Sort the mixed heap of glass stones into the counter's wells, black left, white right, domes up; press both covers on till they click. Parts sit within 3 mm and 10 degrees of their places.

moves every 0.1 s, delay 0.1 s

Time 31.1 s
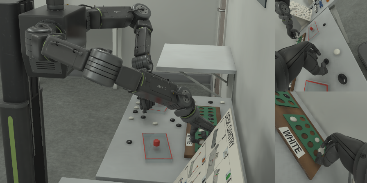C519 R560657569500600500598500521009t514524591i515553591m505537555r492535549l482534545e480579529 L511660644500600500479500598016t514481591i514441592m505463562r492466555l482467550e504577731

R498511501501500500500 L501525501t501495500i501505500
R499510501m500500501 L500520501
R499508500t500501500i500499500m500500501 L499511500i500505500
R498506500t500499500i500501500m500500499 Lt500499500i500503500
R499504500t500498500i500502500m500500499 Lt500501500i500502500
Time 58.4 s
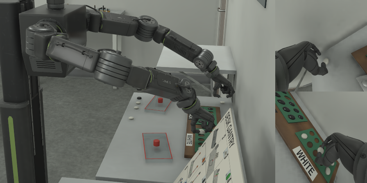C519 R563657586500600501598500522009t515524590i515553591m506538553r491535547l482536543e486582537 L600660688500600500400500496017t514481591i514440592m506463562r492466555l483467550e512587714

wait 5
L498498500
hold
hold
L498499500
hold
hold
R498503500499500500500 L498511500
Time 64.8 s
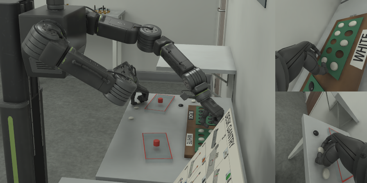C519 R506667684500600500574500567008t514524590i515553591m506537559r492533553l482533547e488617592 L575659604501600500421500561016t514481591i514441592m506463556r491465549l481466544e515589676

R502481496m500500497r500500498l500500498e500501495 L494487557m500500504
R512478481500502500500e506494483 L493495562r500501504l501501503
R523477465500505500500m500500497r500500498l500501498e513485469 L493498563r500500502
R531478453500507500500e513482459 L493499563l500500501
R533481449500508500500e510483456 L493500563
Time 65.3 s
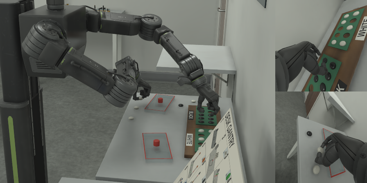C519 R509660679500600500576500565008t515524590i515553591m506537555r492533550l482534545e489616587 L573653627501600500421501561017t514481591i514440592m506464562r491466555l482467549e516582700

R534485448500507500500t500506498m500501499r500501498l500501499 L493499564
R534488449500507500500 L492499564
R534493448499507500500 L493499563
R534496448499508500500 L493500563e479494539
R534499448499508499500 L493499562
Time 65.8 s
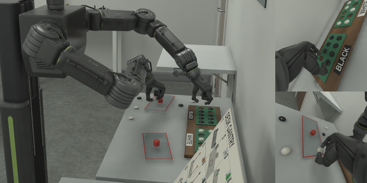C519 R524654657500600500582500557009t515524591i515553591m506538553r492534548l482535543e491611568 L571653655501600500421501561017t514481591i514440592m506464562r491466555l482467550e508580723

R534499448500508499500 L493500562
R534500448500507499500m500500499r500501499 L493503562
R534499448500507500500 L493509561
R534500448500507500500 L494513550
R534499448500508500500 L496514537
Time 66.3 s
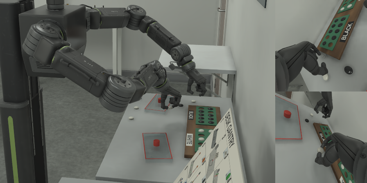C519 R539653634500600500588500547009t515524591i515553591m506538553r492535547l482535543e488607554 L569654682501600500421501561017t514481591i514440592m506464562r491466555l482467550e497579738

R534499448500508500500t500506497r500501500 L497511520
R534499448500508500500 L499507508
R534499448500508499500 L499504502
R534499448500507499500
R534499448499507499500
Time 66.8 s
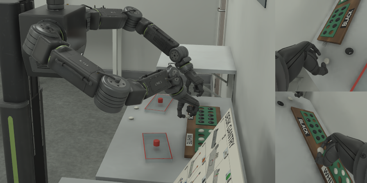C519 R554653612500600500593500537009t515524590i515553592m506538552r492536547l482535543e485604545 L568659692501600500421500561017t514481591i514440592m506464562r491466555l482467550e494581742

R534500448499507500500
R534503448500508499500
R532506451500508499500
R523508464500507499500
R512507480500506500500
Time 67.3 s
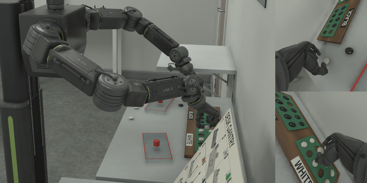C519 R569654590500600500596500527009t515524590i515553592m506538552r492536547l482535543e484602542 L568659692501600500421500561017t514481591i514440592m506464562r491466555l482467550e494581742

R503506493 L498499499
R500505499
hold
hold
hold
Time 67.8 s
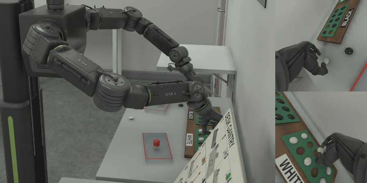C519 R572657585500600500598500522009t515524590i515553592m506538552r492536547l482535543e485603543 L568659691501600500421500561017t514481591i514440592m506464562r491466555l482467550e494581742

hold
R498504499 L500511499
R497508498500500499500 L500522499t500497500i500503500e508509491
R497511498 L500526499t501495500i501505500e508511490
R498510498t500504498i501495498 L499520500500500500500i501505500e507509492
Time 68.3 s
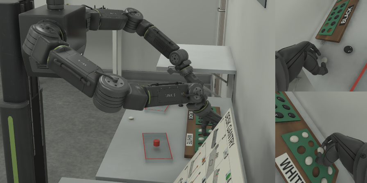C519 R572659585500600500598500522009t515524590i515553592m506538552r492536547l482535543e484603543 L568664691500600500421500561015t514480591i514442592m506464562r491466555l482467550e495583741

R499508499t500501499i500498499 L499511500i501505500
R499506500t500499500i500501500 Lt500498500i500505500
R499504500t500498500 Lt500501500i500502500
R499501500t500498500i500502500 Lt500498499i500503499m500500498r500500498l500500499
R499495500t500497500i500503500e502494499 Lt501495498i501505498m500500497l501500498
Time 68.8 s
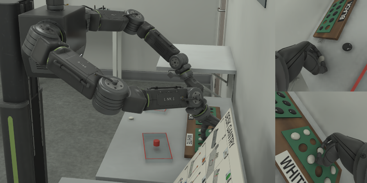C519 R572662585501600500598499522011t515523591i515554592m506538552r492536547l482535543e484605544 L569667691501600500421501561010t514477590i515447591m506464562r491466555l482467550e496585739

R497487502500499500500t499496500i499506500m500499504r500498502l500499503 L498502500r500500498
R489477513500494500500t499497500m500498506r500498505 L498497500t501494498i501506498m500500497r500500498l501499498
R479472525500488500500i499503500m500499507r500498505l500499502 L498492500r500500498l501500498
R467478538500484500500m500500505r500500503l501498503 L498488499
R459488547500483500500m500501504r500500502l501499503 L499484494500500500500t500497499i501505499m500500497r500500498l500500498
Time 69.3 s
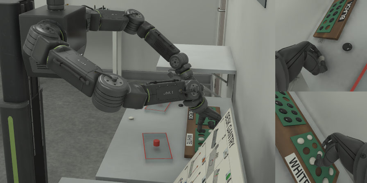C519 R568655590501600500596499529017t514519591i514560592m506536559r492533552l482534546e484602541 L568666691500600500421500561008t515476590i515447591m506463558r491466552l483467547e496584739

R455495552500482501500r500500502l501499503 L500478477t499499500i500503500r500500498l500500498
R454499553500482501500 L501474458r500499498
R455500553500481501500r500500502l500500501 L503474444l500499499
R454501553500481500500e504505510 L503479438i501504498m500499501l500499500e524491472
R454500554501482500500 L503484437t500498499e525495467
